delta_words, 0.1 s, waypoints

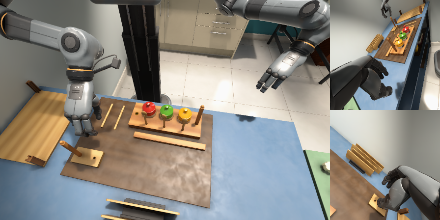R -213 417 227, -2 99 -10, -10 -10 -99, 40, tips 16 18 123, 26 74 125, 6 74 124, -13 40 67. L 385 442 414, 1 100 0, 73 -1 69, 32, tips 17 -23 123, 26 -71 124, 6 -71 124, -13 -40 66. Base. Camera 631, 0 83 55, 100 0 0

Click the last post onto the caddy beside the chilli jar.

R left 90 down 10 near 30 cw 14 open 1t500500500i500500500m500500500r500500500 L left 1 up 1 near 1 ccw 1 close 1t500501500i500500500m500501500r500499500 B500500500
